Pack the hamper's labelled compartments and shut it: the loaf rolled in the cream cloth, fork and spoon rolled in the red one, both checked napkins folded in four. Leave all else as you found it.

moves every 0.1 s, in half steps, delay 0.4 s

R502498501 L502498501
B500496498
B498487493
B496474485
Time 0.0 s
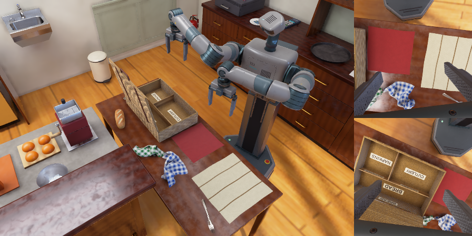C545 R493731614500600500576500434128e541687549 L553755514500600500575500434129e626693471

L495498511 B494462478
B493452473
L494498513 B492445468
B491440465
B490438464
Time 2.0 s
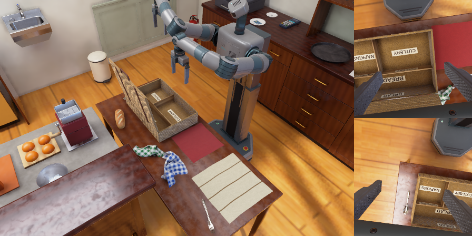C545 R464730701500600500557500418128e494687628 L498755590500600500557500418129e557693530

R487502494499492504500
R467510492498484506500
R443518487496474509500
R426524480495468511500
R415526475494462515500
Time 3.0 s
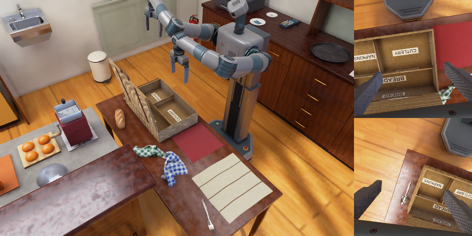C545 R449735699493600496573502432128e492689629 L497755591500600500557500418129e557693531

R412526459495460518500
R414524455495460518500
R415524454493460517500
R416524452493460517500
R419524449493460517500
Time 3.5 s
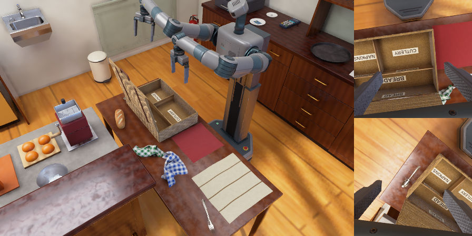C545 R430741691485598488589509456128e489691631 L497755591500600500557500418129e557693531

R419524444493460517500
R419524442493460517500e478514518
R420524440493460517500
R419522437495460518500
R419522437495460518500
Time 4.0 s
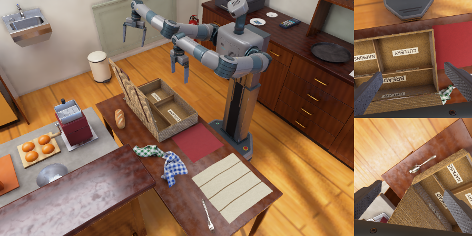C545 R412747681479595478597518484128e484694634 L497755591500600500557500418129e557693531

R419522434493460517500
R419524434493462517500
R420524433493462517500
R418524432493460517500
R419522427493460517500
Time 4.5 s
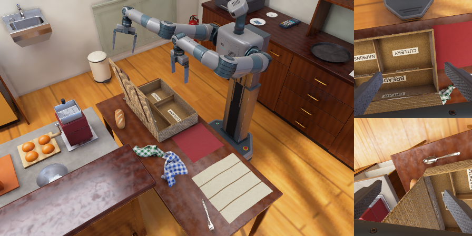C545 R394752668476591467595529512128e479697639 L497755591500600500557500418129e557693531

R420522425493460517500
R422522427493462517500
R427522430493464517500
R438518438494470515500
R455512449495476511500
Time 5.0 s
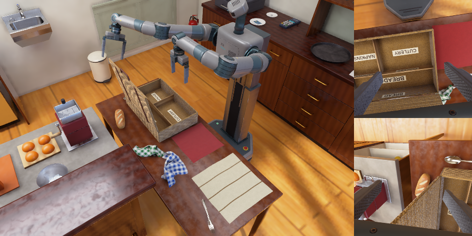C545 R376758653478587456584540537128e471703648 L497755591500600500557500418129e557693531

R474504467497484508500
R491500484497492505500
hold
hold
hold
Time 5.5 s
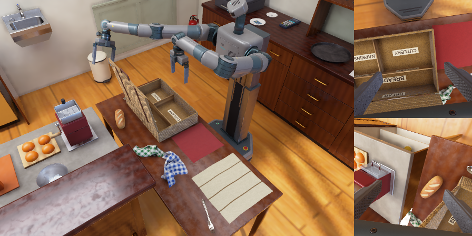C545 R361763640481584448569549554128e460712665 L497755591500600500557500418129e557693531

hold
hold
R511496502
R512494504
R512494501
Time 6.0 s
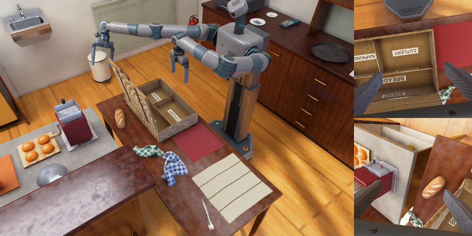C545 R360763638481583447567550555128e458714670 L497755591500600500557500418129e557693531

hold
hold
hold
B501499500
B504494500
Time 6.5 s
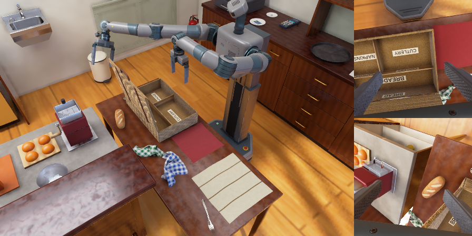C545 R361763639481583447567550554128e459713668 L497755591500600500557500418129e557693531

B510484500
B517473500
B524464500
B529457499
B532452499
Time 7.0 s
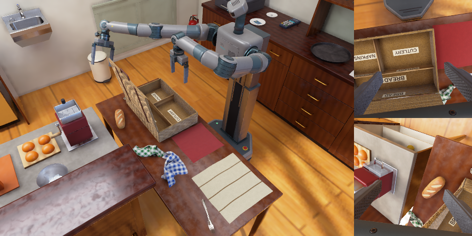C545 R360762639481583447567551554128e458713669 L496754591500600500557500418129e556693531

B534448500
B535447501
B534449500
B531452500
B528457500
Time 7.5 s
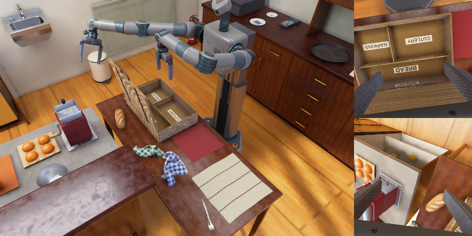C545 R334763650481583447567550554128e435714678 L470755602500600500557500418129e533693540

B524464500
B518474499
B511484500
B504493500
hold
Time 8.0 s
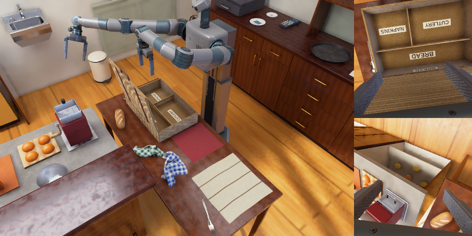C545 R304763662481583447567550554128e406713690 L441755614501600500557500418129e504693552

hold
hold
hold
hold
hold
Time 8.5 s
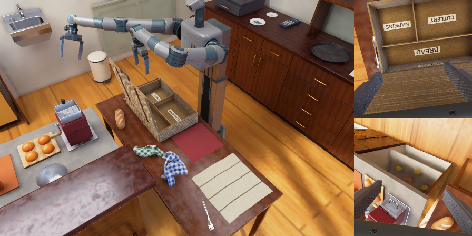C545 R299762664481583447567550554128e397712692 L436754616500600500557500418129e495693555

hold
hold
hold
hold
hold
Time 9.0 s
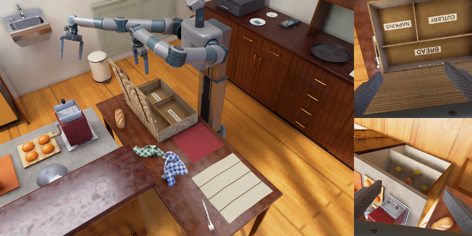C545 R298763665481583447567550554128e397713694 L434755617501600500557500418129e494693556

hold
hold
R506498502502500501500
R505504506505500503500
R501512516509500504500
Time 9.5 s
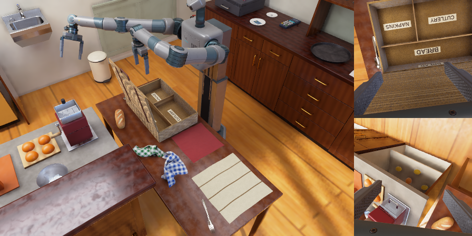C545 R298763664481583447567550554128e397713694 L435755616500600500557500418129e495693556

R500520524514500505500
R497526532518498505500
R496532541524498507500
R492536550528496509500
R491540559532496510500
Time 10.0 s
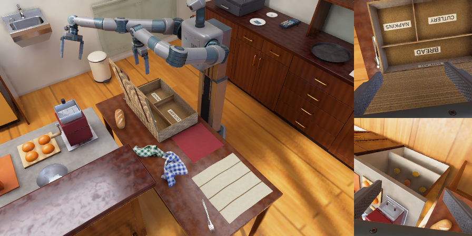C545 R298764666480584450566549556128e397713693 L435755616500600500557500418129e495693556

R489540568538496512500
R489538575543494512500
R488534584547492513500
R487528589551490514500e500544486
R487520596556488514500
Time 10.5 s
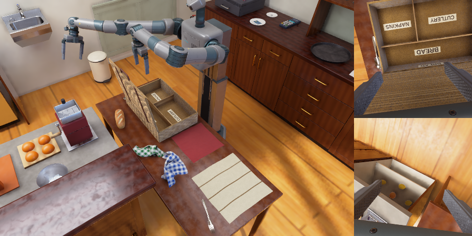C545 R295772676476591466562541566128e397717691 L435755616500600500557500418129e495693556

R488510599560486515500
R487496600566484514500
R486480597569482513500
R486464595574480512500e507554476
R487448586577476512500e511560474 Le498504499
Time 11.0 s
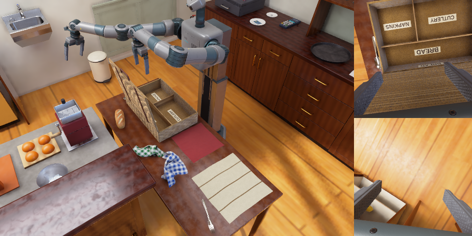C545 R291779695468595498554520582128e398724686 L435755616500600500557500418129e495693556

R488428574581476510500e515562474
R490410556585474507500e517560473
R492392536588472507500e519562469
R495376514591472505500e524564468
R500364486594472504500e529570469
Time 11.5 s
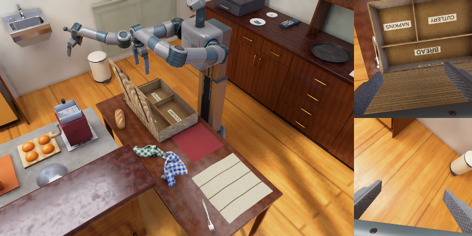C545 R287774715457581540540478589128e400734679 L435755616500600500557500418129e495693556

R507352459597474504500
R513346424600474503500
R522346394601474504500e536574469
R524356371603472506500e535586481
R513380365602468507500e527598507
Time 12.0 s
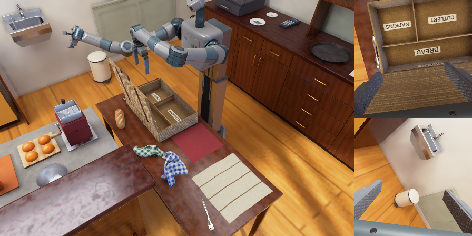C545 R285750720443542571525427564128e405747672 L435755616500600500557500418129e495693556

R489414383600464510500e510606546
R469436411597462514500e490606588
R468436430600464518500e474594618
R484422428603470523500e466572634
R503416415609476525500
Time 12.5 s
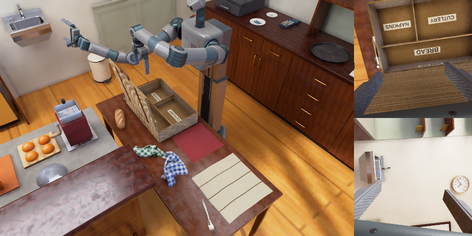C545 R288721697427486567521402502128e413764665 L435755616500600500557500418129e495693556

R518432400611480526500
R522458394606480522500
R518486389599476515500
R511504381593470503500
R509520370588466493500
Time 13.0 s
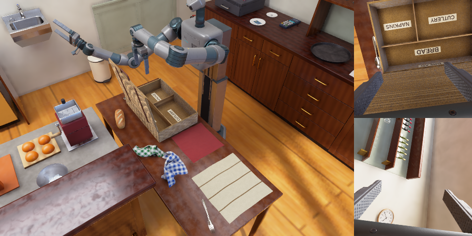C545 R283705679422441520538429441128e409782686 L435755616500600500557500418129e495693556

R514534367584464487500e461438592
R527550370582462486500e460428586
R537570387582462486500
R549586408581462488500
R558600433581462488500
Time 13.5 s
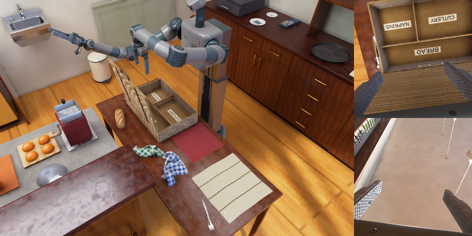C545 R285704653428443462556483419128e403783712 L435755616500600500557500418129e495693556

R567610456578462489500e480430564
R572618480574460488500e484432559
R578620503570460487500e487436557
R581620527567460488500e492444553
R585616546562460487500e495446553
